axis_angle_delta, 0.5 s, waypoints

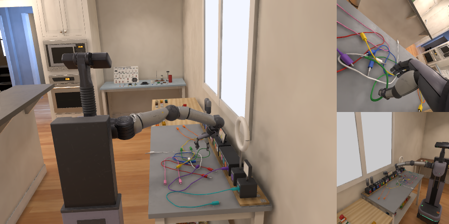R 297 -589 878, 0 0 -100, 50 87 0, 52, tips 13 7 105, 18 71 106, 4 71 105, -11 72 102. Base. Camera -1206 -336 1582, 96 -3 -29, -5 -100 -4

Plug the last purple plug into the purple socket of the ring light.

position: -0.4 0.6 2.3; rotation: 0.03 -0.01 1.00 2.5; gripper: 4.2; thumb: 0.0 0.5 -0.1; index: 0.0 -0.4 -0.1; middle: 0.0 -0.3 0.0; ring: 0.0 -0.4 0.0
base: 0.0 0.0 0.0
